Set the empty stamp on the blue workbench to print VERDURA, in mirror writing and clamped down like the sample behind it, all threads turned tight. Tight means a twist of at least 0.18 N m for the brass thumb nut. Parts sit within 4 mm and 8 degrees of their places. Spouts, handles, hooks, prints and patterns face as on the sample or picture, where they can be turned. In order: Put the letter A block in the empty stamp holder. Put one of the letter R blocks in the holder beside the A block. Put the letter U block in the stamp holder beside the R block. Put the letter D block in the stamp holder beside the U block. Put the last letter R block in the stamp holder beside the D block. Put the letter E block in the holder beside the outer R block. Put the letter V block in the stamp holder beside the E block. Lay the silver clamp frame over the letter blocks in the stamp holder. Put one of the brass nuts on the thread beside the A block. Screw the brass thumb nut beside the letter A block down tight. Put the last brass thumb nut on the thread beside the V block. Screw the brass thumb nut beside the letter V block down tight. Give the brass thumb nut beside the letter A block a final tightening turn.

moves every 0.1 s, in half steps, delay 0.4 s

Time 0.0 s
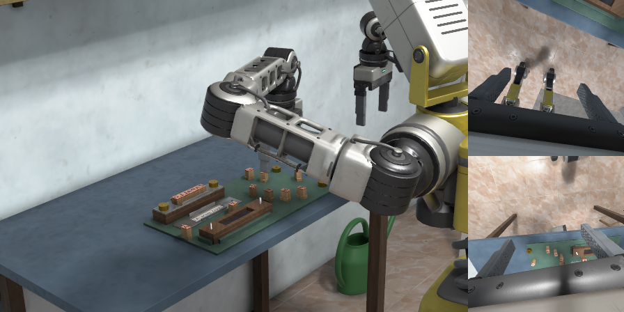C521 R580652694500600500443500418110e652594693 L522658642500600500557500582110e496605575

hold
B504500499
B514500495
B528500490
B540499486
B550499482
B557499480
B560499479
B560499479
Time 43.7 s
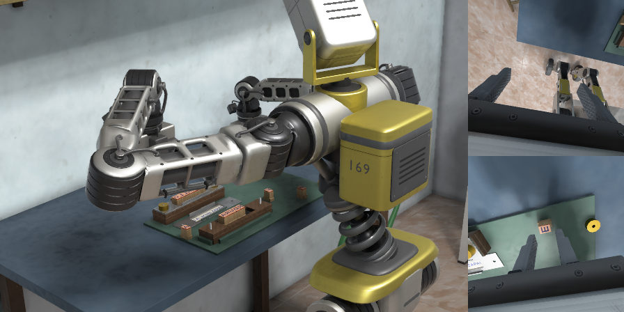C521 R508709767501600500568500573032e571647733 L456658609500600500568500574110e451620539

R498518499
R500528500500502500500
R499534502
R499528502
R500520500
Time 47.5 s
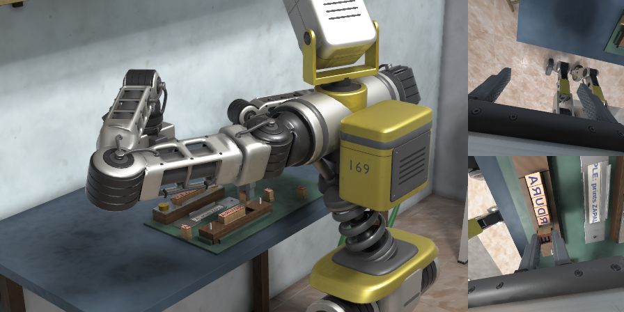C521 R503704700500600500426500567020e568650732 L456658609500600500568500574110e451620539

R499524502
R500528500
R500524500
R498518499
R496514498
R497512496
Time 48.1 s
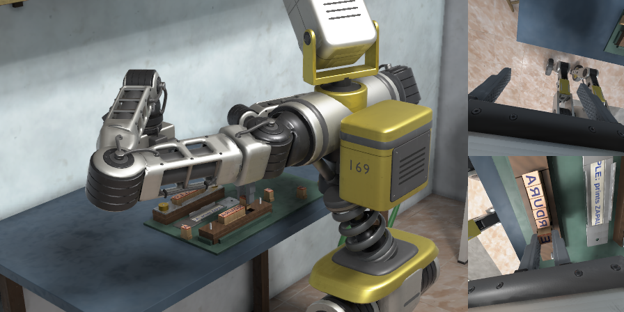C521 R503708700500600500426500567020e568651731 L456658609500600500568500574110e451620539

hold
R500502500
hold
hold
R500500500500500500512
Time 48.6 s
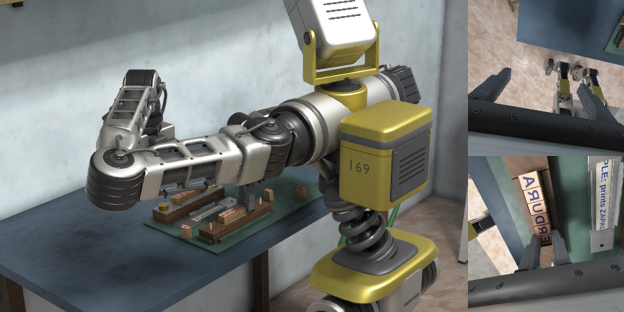C521 R503712699500600501426500567020e568653730 L456658609500600500568500574110e451620539

hold
hold
hold
hold
hold
R498490499
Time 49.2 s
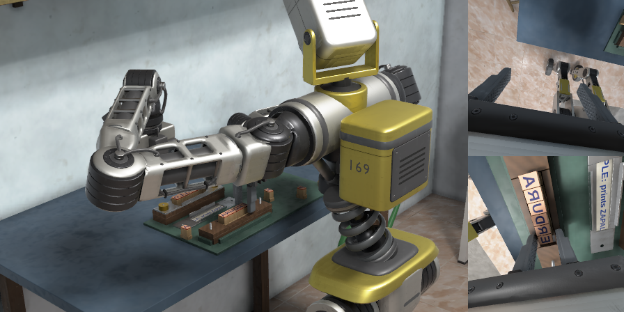C521 R503712699500600500426500567032e568653730 L456658609500600500568500574110e451620539

R496474498
R486466491500522500500
R473472483500560500500
R461482480500586500500
R457490478500596500500
R458494476500600500500
R460498477500602500500
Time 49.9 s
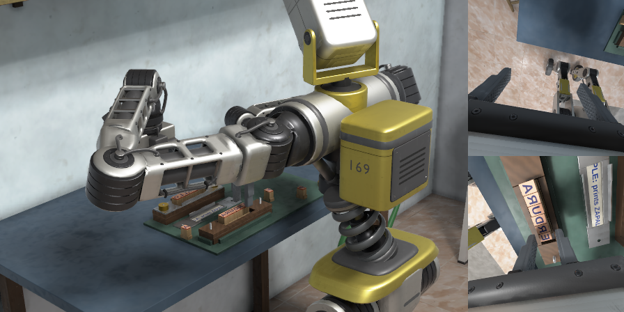C521 R501708699500600500431500572032e566652730 L456658609500600500568500574110e451620539

R462500478502602501500
R464500479502602501500
R464500479501600503500
R463500480501600503500
R463500480500602500500
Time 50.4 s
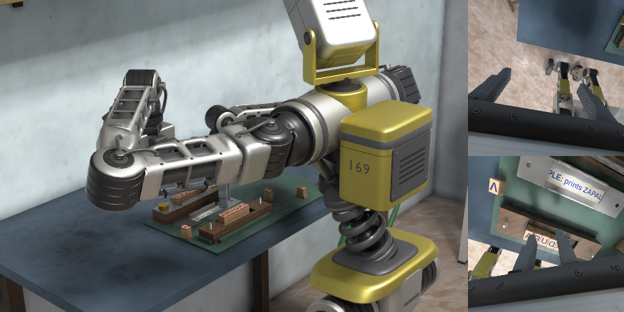C521 R489705692501600500522500598032e555656724 L456658609500600500568500574110e451620539

R464500479500602500500
R462500478502600501500
R460502477501600503500
R460506477499598502500e467500467
R460510477500596500500e467494467
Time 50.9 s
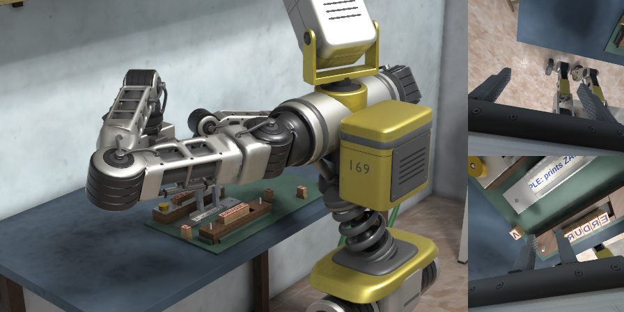C521 R479705686501600500593499538032e545661715 L456658609500600500568500574110e451620539

R465512481500580500500e474502466
R475516486499554502500
R489516495502530501500
R496508498
hold
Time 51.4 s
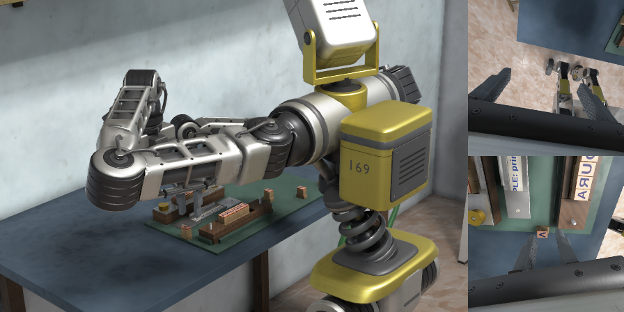C521 R468706680501600500586499449032e536662705 L456658609500600500568500574110e451620539

hold
hold
R500508500
R500516500
R500526500
R499532502
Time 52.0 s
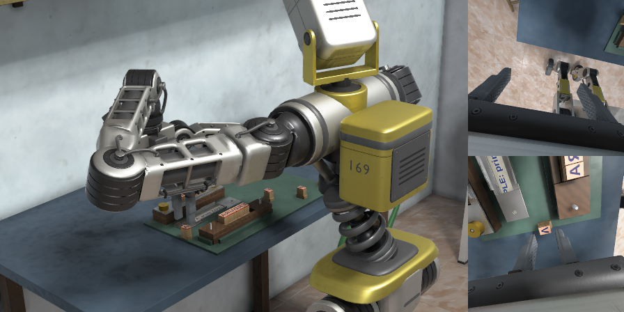C521 R466709679500600500575500434032e534663700 L456658609500600500568500574110e451620539

R499530502
R498520499
R500510500
hold
hold
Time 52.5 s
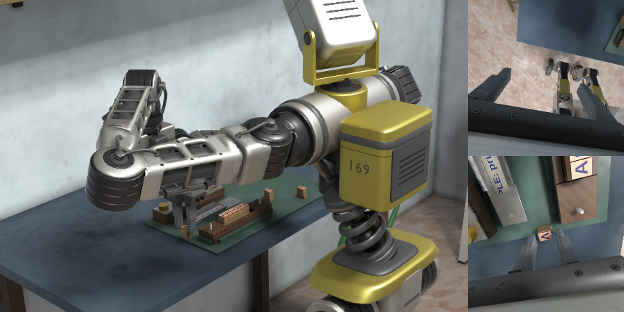C521 R466715679500600500575500434032e534665700 L456658609500600500568500574110e451620539

hold
R500500500500500500468
hold
hold
hold
hold
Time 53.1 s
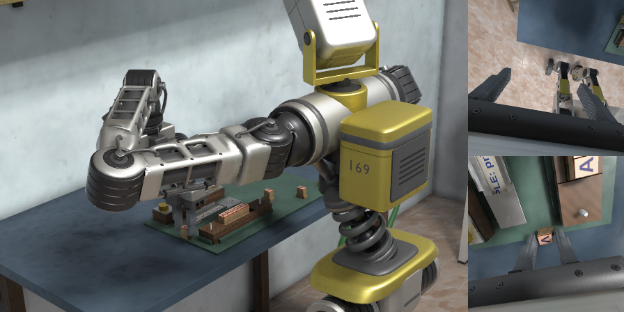C521 R466717679500600500575500434032e535666699 L456658609500600500568500574110e451620539

hold
R500490500
R500472500
R505452503500484500500
R515438509498454499500
R527442517498426499500
R536456521500408500500
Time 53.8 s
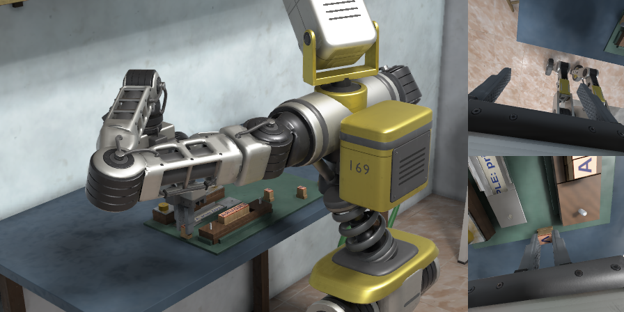C521 R466715679500600500575500434020e535665699 L456658609500600500568500574110e451620539

R542474524501400498500
R545486526499398497500
R545494526498398499500
R544498525500398500500
R543500527501398498500
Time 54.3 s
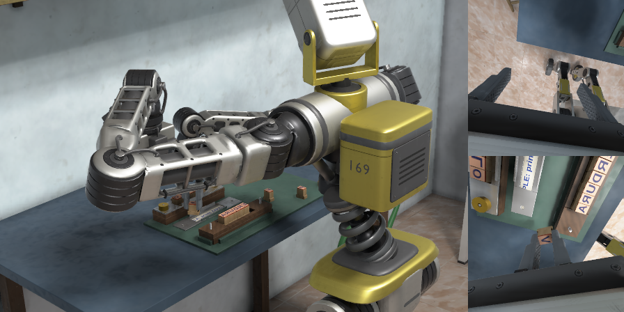C521 R472702683500600500599500488020e537659708 L456658609500600500568500574110e451620539

R544500525501398498500
R544500525498398499500
R543500527498398499500
R545502526500398500500
R547500527500398500500
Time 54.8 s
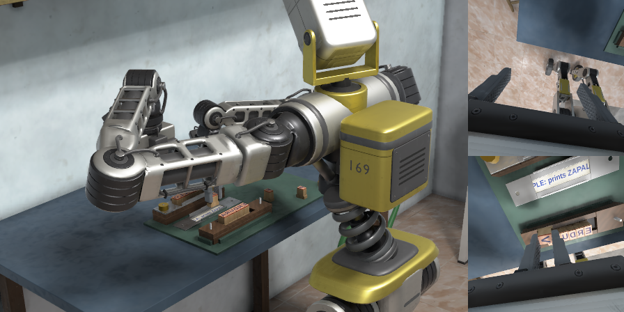C521 R485700690500600501566499575020e548655720 L456658609500600500568500574110e451620539

R546502528501400498500
R548506529501402498500
R542510524498416499500
R528514515498440499500
R514514509501464498500
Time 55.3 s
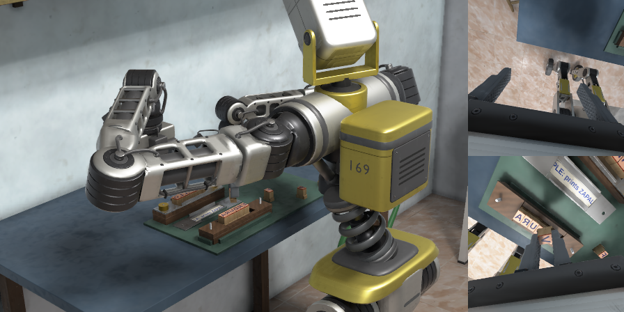C521 R497700697499600500476500597020e560650729 L456658609500600500568500574110e451620539

R505506504
R502500501500496500500
hold
hold
R499510502
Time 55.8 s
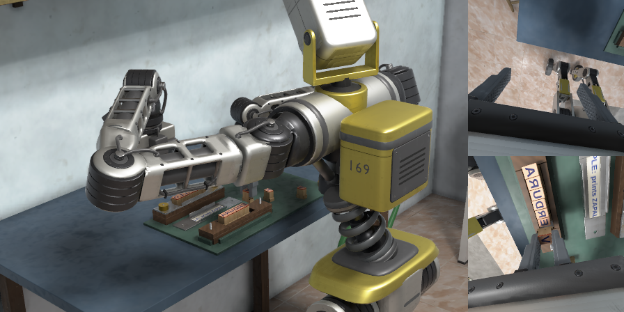C521 R505703702500600500426500568020e570647733 L456658609500600500568500574110e451620539

R500520504
R501526503
R500528500
R500524500
R500518500
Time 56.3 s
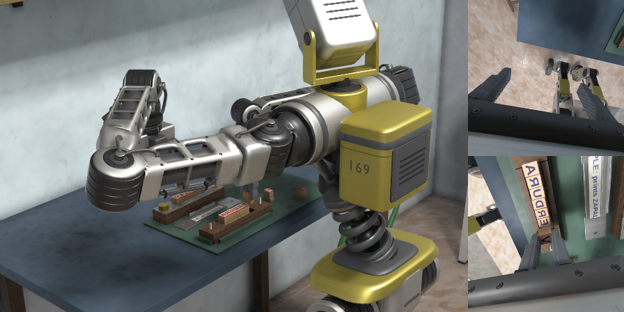C521 R505705702500600500426500567020e570648733 L456658609500600500568500574110e451620539

R500514500
R500512500
R500508500
hold
hold
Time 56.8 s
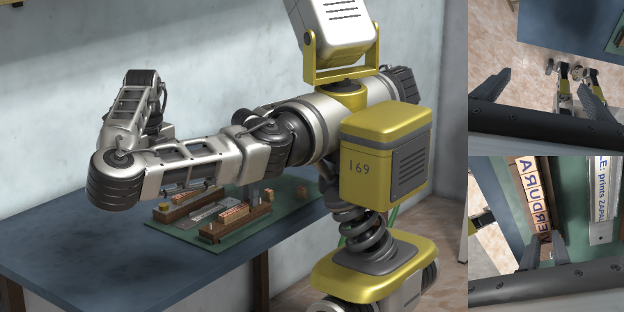C521 R505710702500600500426500567020e571650732 L456658609500600500568500574110e451620539

R500502500500500500533
hold
hold
hold
hold
hold
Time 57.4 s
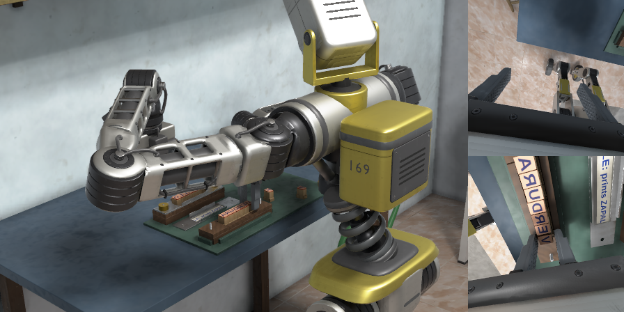C521 R505712702500600500426500567044e571651732 L456658609500600500568500574110e451620539

R498488499
R495470502
R471464511
R431470525
R404484535500498500500
R396500538
R415514531
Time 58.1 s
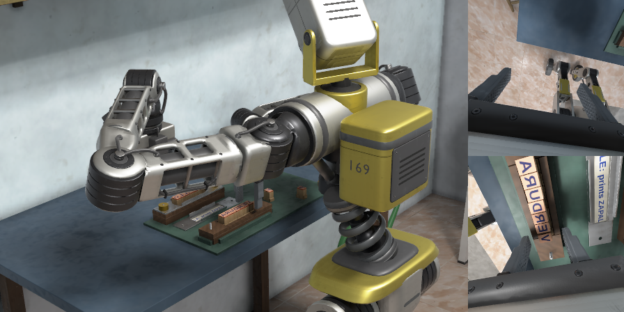C521 R505709702500600500426500567053e570650732 L456658609500600500568500574110e451620539

R444526520
R473526511
hold
R499504502
hold
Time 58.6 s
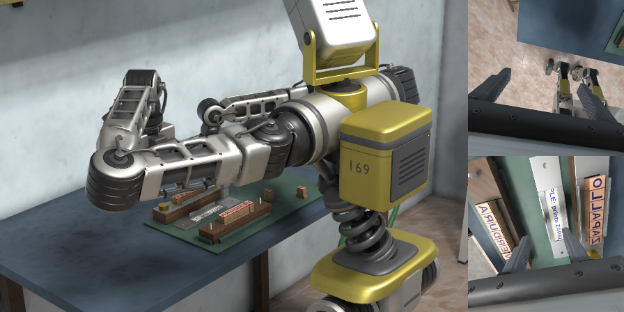C521 R482707711501600500425501566053e552647726 L456658609500600500568500574110e451620539

hold
R504502497500500500463
R508506493
R512514488
R516520485
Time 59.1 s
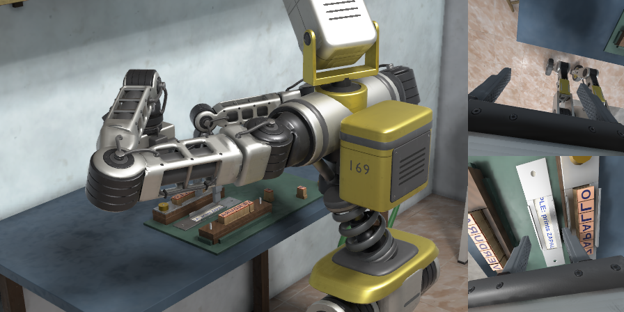C521 R479710712500600500425500566053e549648724 L456658609500600500568500574110e451620539

R516526485
R511528490
R505526494
R504522497
R503516499
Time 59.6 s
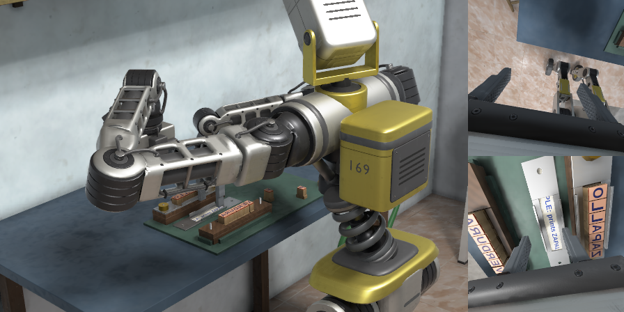C521 R481713710500600500425500566050e551650725 L456658609500600500568500574110e451620539

R504508497
R505504494
R509502491
R513500491
R513500491
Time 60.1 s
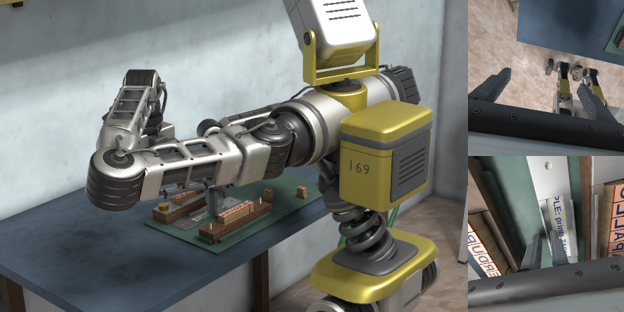C521 R483719708500600500425500566016e553653724 L456658609500600500568500574110e451620539

R511500490
R509500491
R504496495
R500492500
R496484503
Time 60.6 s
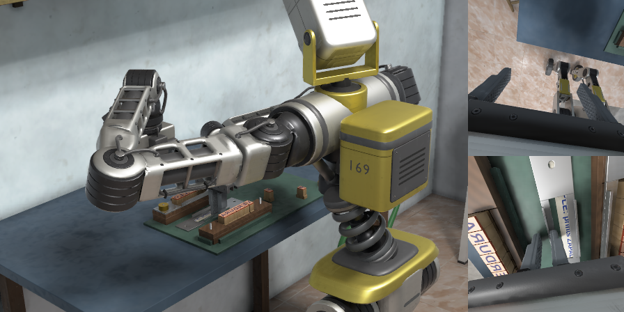C521 R486720706500600500425500566016e554654725 L456658609500600500568500574110e451620539

R493480506
R485478513
R481480517
R481484517
R482492514
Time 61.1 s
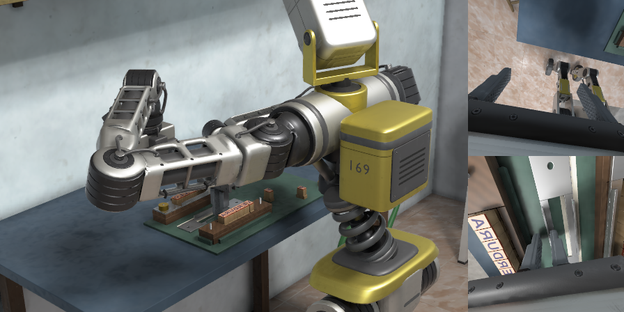C521 R487718705500600500425500566016e555653725 L456658609500600500568500574110e451620539

R489496508
hold
hold
hold
R500500500500500500540
